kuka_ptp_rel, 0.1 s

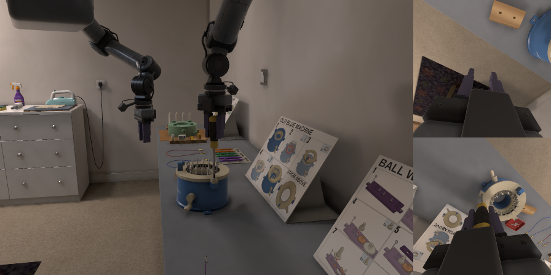R joints 82 30 -113 103 -65 -12 -46, 414 -145 266, 0 0 -100, -46 89 0, 30. L joints 51 48 -92 111 -68 -35 146, 310 215 189, 0 0 -100, 0 -100 0, 36. Torso joints 742. Base. Camera -71 -932 473, 49 84 -23, 87 -50 1

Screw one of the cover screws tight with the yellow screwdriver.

R: PTP_REL {A1 -1.30, A2 0.33, A3 1.79, A4 -0.19, A5 -1.28, A6 -0.79, A7 11.18}
R: GRIP(0.0)
